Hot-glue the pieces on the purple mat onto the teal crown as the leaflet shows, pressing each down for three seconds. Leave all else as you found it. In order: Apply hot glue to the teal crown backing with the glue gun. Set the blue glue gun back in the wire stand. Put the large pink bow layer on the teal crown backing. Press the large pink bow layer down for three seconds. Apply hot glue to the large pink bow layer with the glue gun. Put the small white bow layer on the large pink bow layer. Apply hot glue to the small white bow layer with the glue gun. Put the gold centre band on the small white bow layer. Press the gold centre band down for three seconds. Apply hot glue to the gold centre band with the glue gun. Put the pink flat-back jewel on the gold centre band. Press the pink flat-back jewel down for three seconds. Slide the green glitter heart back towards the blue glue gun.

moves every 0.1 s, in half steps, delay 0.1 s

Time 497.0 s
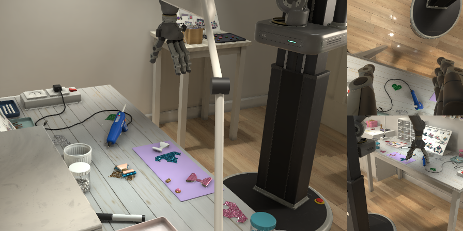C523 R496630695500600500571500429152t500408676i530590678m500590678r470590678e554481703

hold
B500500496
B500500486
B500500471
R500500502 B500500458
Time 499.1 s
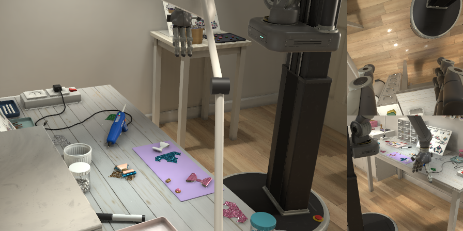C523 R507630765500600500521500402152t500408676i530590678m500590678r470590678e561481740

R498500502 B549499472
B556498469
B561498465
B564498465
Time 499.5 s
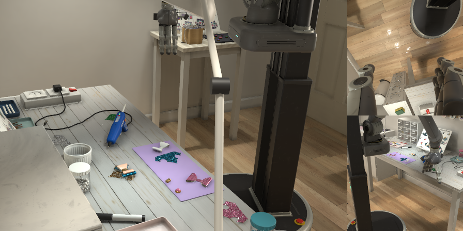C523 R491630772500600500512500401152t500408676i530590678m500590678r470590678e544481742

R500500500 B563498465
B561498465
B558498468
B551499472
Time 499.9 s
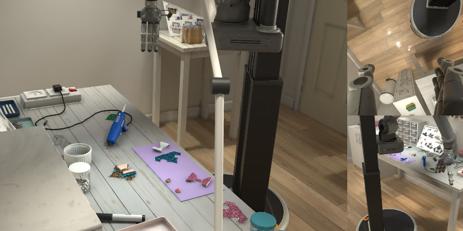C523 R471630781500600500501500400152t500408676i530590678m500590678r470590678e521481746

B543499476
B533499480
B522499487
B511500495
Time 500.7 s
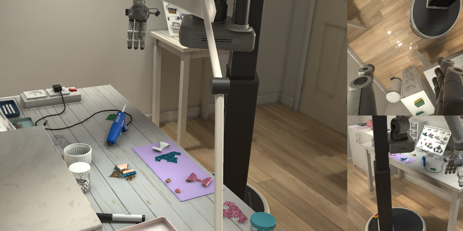C523 R459630788500600500493500400152t500408676i530590678m500590678r470590678e503481750

hold
hold
hold
R500506500e500506500
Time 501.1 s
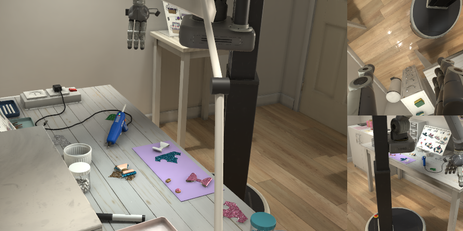C523 R459630788500600500493500400152t500408676i530590678m500590678r470590678e503481750

R500516500e500516500
R500526500e500526500
R500532500e500534500
R500540500e498540500
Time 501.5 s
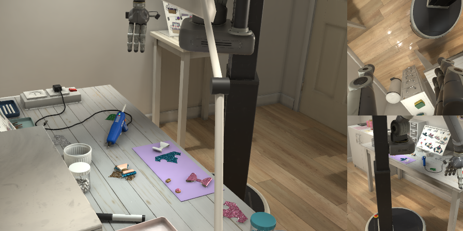C523 R459635789500600500493500400152t500408676i530590678m500590678r470590678e503485750

R500548500e497544505
R500548500e497544505
R500540500e500540500
R500540500e500540500
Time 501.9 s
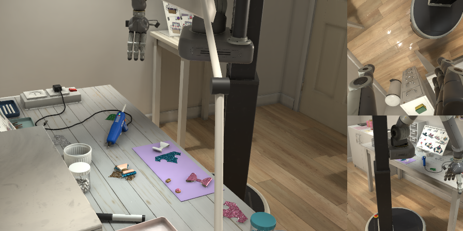C523 R459645789500600500493500400152t500408676i530590678m500590678r470590678e502494751

R500538498e500540500
R500538500e500538500
R500536500e500538498
R500540500e500540500
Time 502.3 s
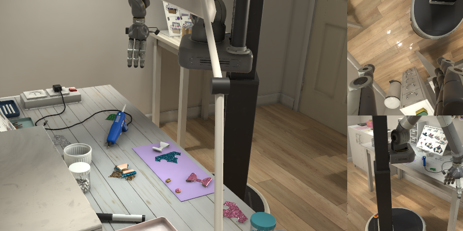C523 R459654789500600500493500400152t500408676i530590678m500590678r470590678e502503751

R500540500e500540500
R500540500e500540500
R500538500e502538498
R500540500e502540500
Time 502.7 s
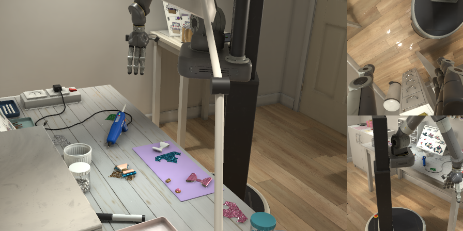C523 R459663789500600500493500400152t500408676i530590678m500590678r470590678e502512751

R500540500e500540500
R500540500e500540500
R500540500e500540500
R500540500e500540500
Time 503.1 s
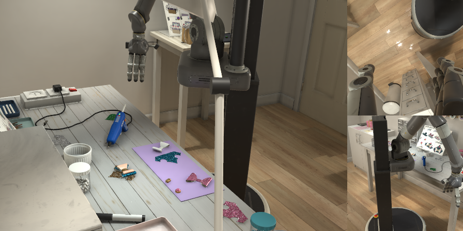C523 R459672789500600500493500400152t500408676i530590678m500590678r470590678e502521751

R500538500e502538498
R500540498e500540500
R500538498e500538500
R500536500e500538500
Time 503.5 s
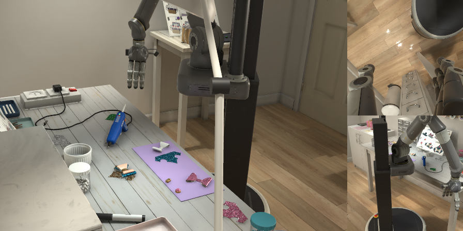C523 R459681788500600500493500400152t500408676i530590678m500590678r470590678e502530751

R500536500e500538500
R500534500e502536498
R500526500e505532493
R502516500e505522495
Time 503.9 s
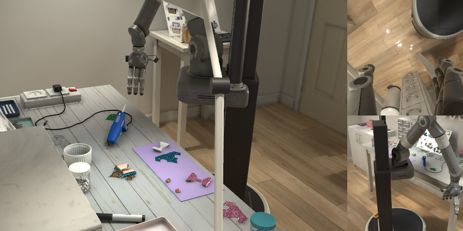C523 R459689788500600500493500400152t500408676i530590678m500590678r470590678e502538751

R502508500
hold
hold
hold
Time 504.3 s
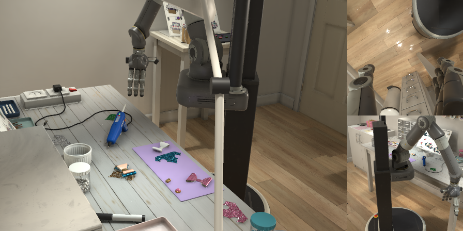C523 R459690788500600500493500400152t500408676i530590678m500590678r470590678e503541750

hold
Ri500505498r500505498
Ri500516492r500516492
Ri500522488r500522488
Ri500523486r500523486
Ri500516489r500516489
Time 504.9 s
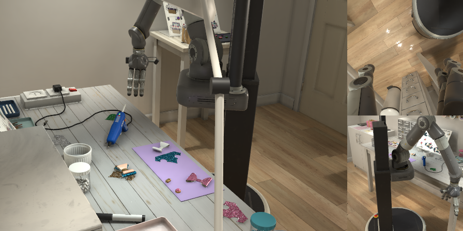C523 R459690788500600500493500400152t500408676i530607670m500590678r470607670e503541750

Ri500513490r500513490
Ri500509493r500509493
hold
R500498498t500504500m500497500
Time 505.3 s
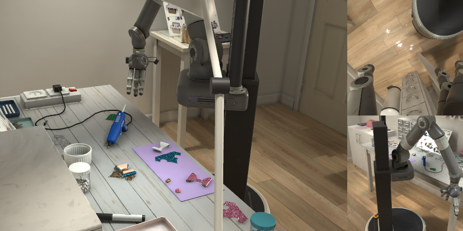C523 R459690788500600500493500400152t500407676i530623658m500590678r470623658e503541750

R499482486500506500500t500512500m500489500
R497462470500514500500m500488500
R495440452500522500500t500510499m500489499
R495424440500526500500t500508499m500490499
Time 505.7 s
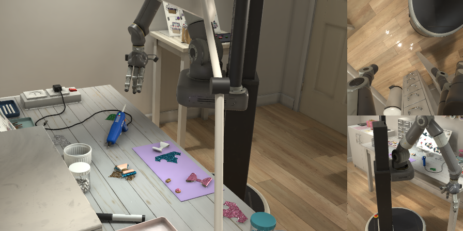C523 R458684784500600500486500401138t500418676i530624657m500579679r470624657e504538746

R496418435500528500500t500507500m500489500
R495416433500530498500t500507500m500488500
R493418432498530498500t500507500m500488500
R494420430498532498500t500507500m500488500
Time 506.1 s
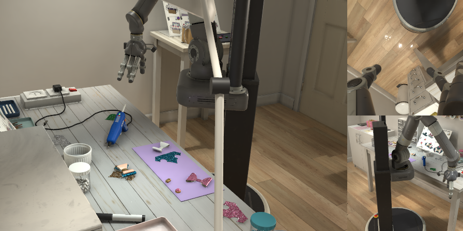C523 R457666769500600501464501407116t500426676i530624657m500566678r470624657e511527728

R496424425498534498500t500508500m500488500
R492428420498536500500t500508500m500488500
R491436416498536500500t500509500m500488500
R492440412498538498500t500509500m500488500
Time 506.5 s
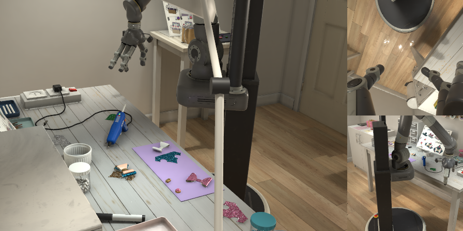C523 R456649752499600501440500420094t500434676i530624657m500552678r470624657e521521710

R492446408498542498500t500510500m500495500
R493452403498542498500t500510500m500495500
R492460401498544498500t500510500m500497500
R492464399498546498500t500509500
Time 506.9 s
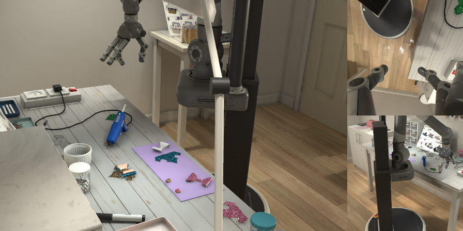C523 R454638731499600501418500443076t500444676i530624657m500543678r470624657e532519697

R491468397498544498500t500511500m500498500
R491470397498544500500t500502499m500495499
R489472398498546500500t500508499i500496504m500484497r500496504e522504470
R491472395498546500500t500504500i500500499m500500501r500500499
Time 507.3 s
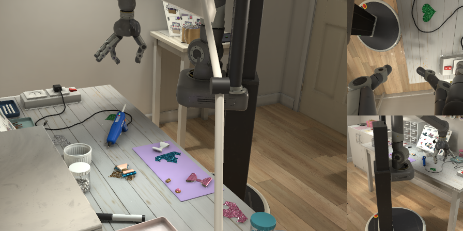C523 R452631708500600501403500475063t500453676i530624657m500539678r470624657e539520690

R491472395498546498500t500508499i500498502m500493499r500498502
R491472397498546498500t500502500i500502498m500508501r500502498
R491474397498546500500
R491476395498544500500i500501499m500507501r500501499
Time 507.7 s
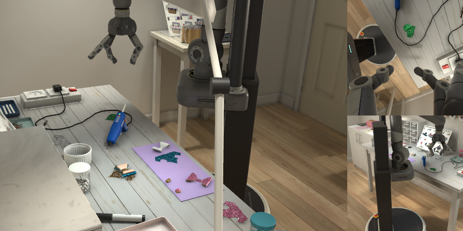C523 R450624685500600501401500512054t500458675i530624658m500535677r470624658e542521685

R491482395498546500500i500503497r500503497
R491490395498548500500e476500501
R492500401498544500500
R492508410498540500500
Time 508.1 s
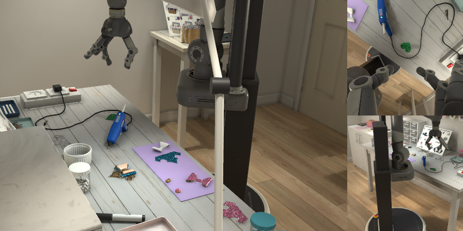C523 R448621661500600502411500546059t500458676i530622659m500540678r470622659e539521685

R492514418496536501500
R492520426496534501500
R494526430498532500500e413508550
R492536428498532502500
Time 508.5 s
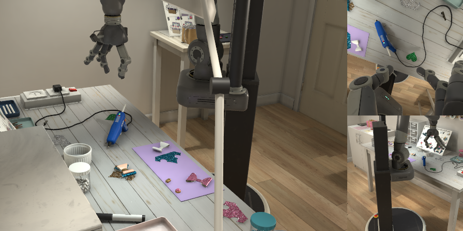C523 R447624644501600501428500569059t500458676i530622659m500540678r470622659e524520695

R493548422498534502500
R492554420498536500500
R494556419498536500500
R494552428498532502500
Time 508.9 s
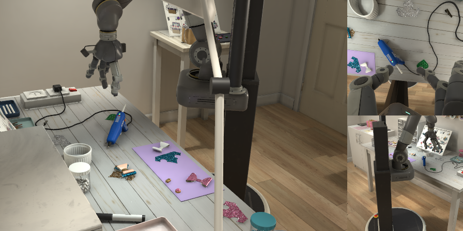C523 R445635626501600501449500586059t500458676i530622659m500540678r470622659e501526699

R496538446498524502500
R497522470498516502500
R497508488
R500502498
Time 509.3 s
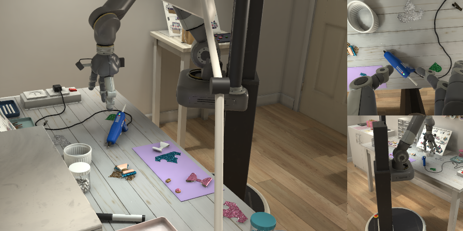C523 R444643615500600501463499593059t500458676i530622659m500540678r470622659e489531692

hold
hold
hold
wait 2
R497502503507508494500
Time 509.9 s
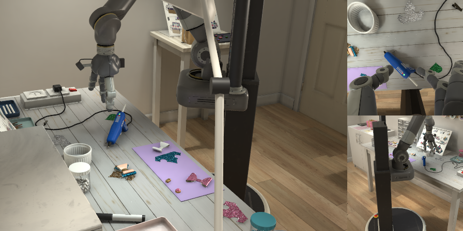C523 R444643615500600500463500593059t500458676i530622659m500540678r470622659e490531692

R495506505514520489500
R491512506519528485500
R490514510524536480500
R489518513527540475500e434552462
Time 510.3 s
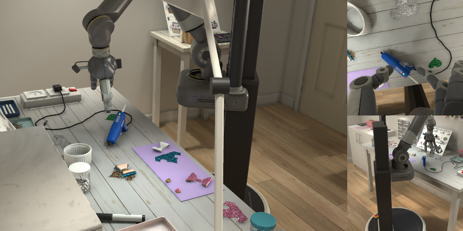C523 R443644617508599509476493597059t500458676i530622659m500540678r470622659e484535688

R485520514529542473500
R485520514526544470500
R487518513524544468500
R487520517521542467500
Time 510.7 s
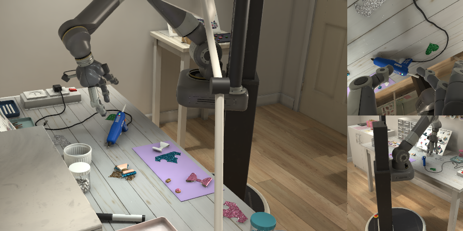C523 R441648620533592522505475597059t500458676i530622659m500540678r470622659e470547680

R487520517519542465500
R485520518516544464500
R485522518514542464500e447570510
R489520517511538467500e453564519
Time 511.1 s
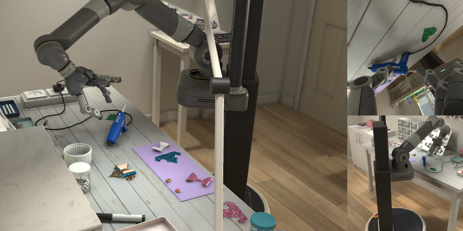C523 R439652623563576518527457586059t500458676i530622659m500540678r470622659e458561677

R491516516508534470500
R493512514505528476500
R494510510502520483500
R499504504500510490500
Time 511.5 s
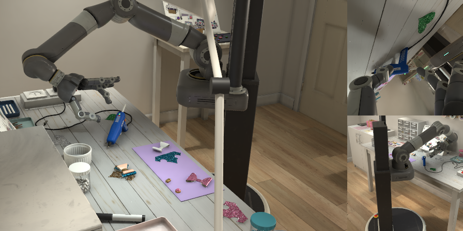C523 R437655626581559504537444574059t500458676i530622659m500540678r470622659e450573681

hold
hold
hold
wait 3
R512512499
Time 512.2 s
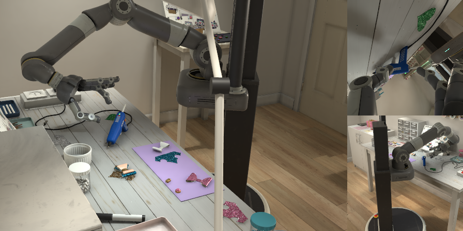C523 R437656627584555500538442572059t500458676i530622659m500540678r470622659e449575682

R526526496
R533532493
R535534492
R536532494
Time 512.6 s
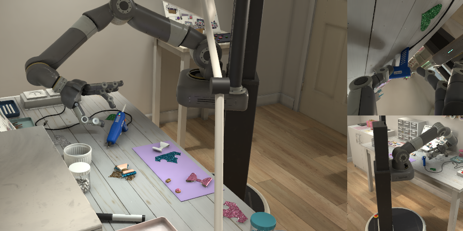C523 R442660626584555500538442572059t500458676i530622659m500540678r470622659e449574682

R532526495
R523518495e500498502
R518510496e501498504
R516504496e502494502
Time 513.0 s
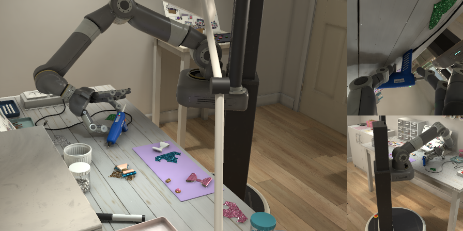C523 R449666624584555500538442572059t500458676i530622659m500540678r470622659e449574682

R516502496e502494502
R510502498
hold
hold
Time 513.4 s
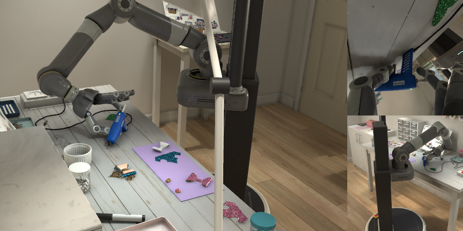C523 R452667623584555500538442572059t500458676i530622659m500540678r470622659e450573682

Rt500504500i500503498m500496500r500503498
Rt500512500m500488500
Rm500488500
Rt500512500m500488500
Rt500502499m500497499
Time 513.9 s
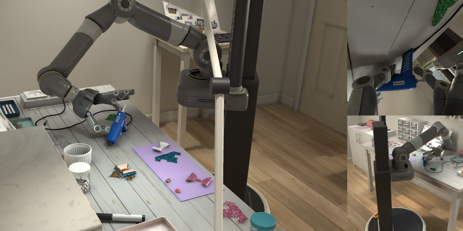C523 R452667624584555500538442572043t500465676i530624657m500532678r470624657e450573682

Rt500507498i500495504m500489496r500495504
Rt500514495i500493506m500477491r500493506
Rt500519494i500493506m500472489r500493506
Ri500492506r500492506
